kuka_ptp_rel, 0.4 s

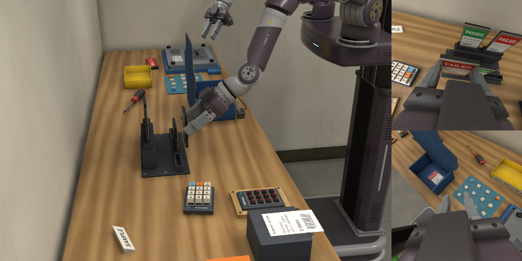R joints 35 27 35 88 -111 -53 38, 490 -283 1036, 46 59 -66, 78 -62 0, 34. L joints 29 57 15 78 -51 -29 29, 637 418 958, 79 2 -62, 2 -100 0, 69. Torso joints 794. Base. Camera 715 1567 1496, -8 -90 -44, -100 10 -2

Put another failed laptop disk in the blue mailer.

R: PTP_REL {A1 -0.08, A2 0.27, A3 -0.11, A4 -0.25, A5 -0.07, A6 0.00, A7 0.20}
L: PTP_REL {A1 -2.72, A2 -14.02, A3 4.70, A4 13.75, A5 7.72, A6 5.49, A7 -4.02}
L: GRIP(55.4)
